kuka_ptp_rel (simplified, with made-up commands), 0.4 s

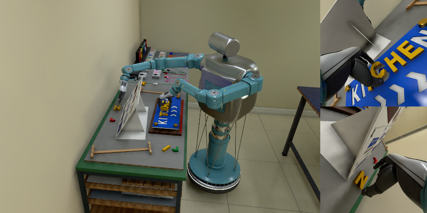R joints 80 56 -66 54 104 -57 -74, 637 -475 916, 27 -20 -94, 59 81 0, 51, tips 15 1 125, 15 91 125, 6 43 75. L joints 90 -7 -91 86 51 -67 55, 446 -187 914, 0 0 -100, -71 70 0, 35, tips 15 -12 124, 16 -80 126, 6 -45 63. Torso joints 266. Base. Camera 1443 996 1820, -54 -67 -50, -79 62 2

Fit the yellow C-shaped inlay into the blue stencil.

R: PTP_REL {A1 -0.73, A2 -2.64, A3 -2.77, A4 -3.86, A5 2.40, A6 3.25, A7 -2.61}
L: PTP_REL {A1 -0.09, A2 0.04, A3 -0.06, A4 -0.01, A5 -0.06, A6 0.08, A7 0.01}
L: GRIP(20.0)
L: SET_thumb({thumb_x 1.9, thumb_y -0.2, thumb_z 0.0})
